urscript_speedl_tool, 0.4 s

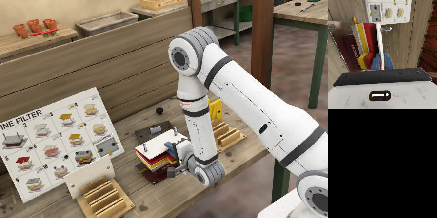R -72 656 818, -56 17 81, -9 -99 15, 13. Base. Camera 771, -7 52 85, 99 14 0

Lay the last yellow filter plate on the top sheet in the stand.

speedl(in_tool([0.000, -0.004, -0.052, 0.02, 0.00, -0.01]), a=5)
rq_move(226)
set_base([0.000, 0.000, 0.000])
